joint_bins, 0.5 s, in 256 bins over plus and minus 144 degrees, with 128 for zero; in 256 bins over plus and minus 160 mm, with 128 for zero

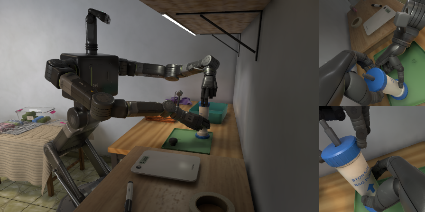R joints 70 1 -82 62 -154 28 -68, 624 200 76, 9 82 -56, 99 -11 0, 41, tips 15 17 124, 23 73 125, 6 73 126, -10 43 56, -22 42 51. L joints 86 34 -62 56 100 -80 -48, 624 209 190, -1 -2 -100, -37 93 -1, 52, tips 16 -13 125, 24 -80 126, 6 -79 125, -9 -39 59, -21 -39 53. Torso joints 247. Base. Camera 1055 -819 437, -55 80 -24, 82 57 1

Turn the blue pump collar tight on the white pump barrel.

128 128 128 128 128 128 128 69 127 129 128 128 128 128 128 127 127 128 128 128 128 128 128 127 137 123 148 114 142 168 166 128 132 128 128 124 128 128 123 128 127 127 132 128 129 130 128 128 128 128
